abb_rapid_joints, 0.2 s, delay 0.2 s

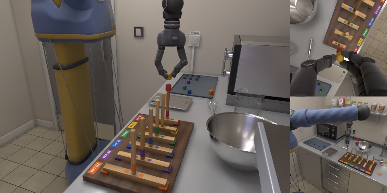R joints 114 65 -125 108 -74 5 -64, 674 -515 252, 0 1 -100, -97 -25 0, 8, tips 0 -16 175, 15 16 177, -15 14 177. Torso joints 916. Base. Camera 808 -1372 498, -25 89 -38, 96 27 0
MoveAbsJ [113.7,65.1,-125.4,107.7,-73.9,5.1,-64.4], vmax, fine, tool0;
g_MoveTo 8.5;
Set_thumb [0.0,-16.0,174.7];
Set_index [15.2,16.2,177.1];
Set_middle [-15.2,13.9,176.6];
Set_torso [916.0];
Set_base [0.0,0.0,0.0];

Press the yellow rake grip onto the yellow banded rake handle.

MoveAbsJ [114.9,69.1,-127.3,102.8,-74.8,5.1,-73.1], vmax, fine, tool0;
g_MoveTo 0.0;
Set_thumb [0.0,11.0,160.4];
Set_index [15.2,-7.2,166.1];
Set_middle [-15.2,-7.0,166.9];
